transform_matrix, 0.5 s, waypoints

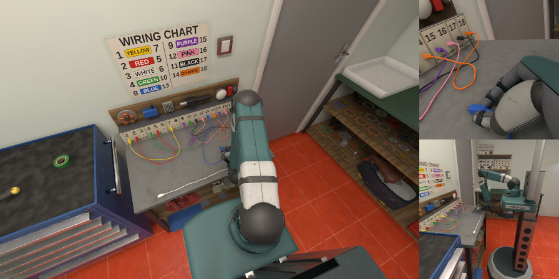R 493 -99 11, 77 35 -54, 41 -91 -1, 0, tips 16 35 124, 16 56 125, 6 44 71. Base. Camera 10 150 828, 57 -19 -80, -32 -95 0
matrix: 0.493 0.407 0.769 0.493 0.215 -0.914 0.346 -0.099 0.843 -0.005 -0.537 0.011; gripper: 0.000; thumb: 0.016 0.035 0.124; index: 0.016 0.056 0.125; middle: 0.006 0.044 0.071
base: 0.000 0.000 0.000

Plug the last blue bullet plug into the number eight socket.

matrix: 0.491 0.407 0.770 0.494 0.208 -0.913 0.350 -0.098 0.846 -0.012 -0.533 0.027; thumb: 0.016 0.043 0.122; index: 0.017 0.049 0.123; middle: 0.006 0.044 0.065
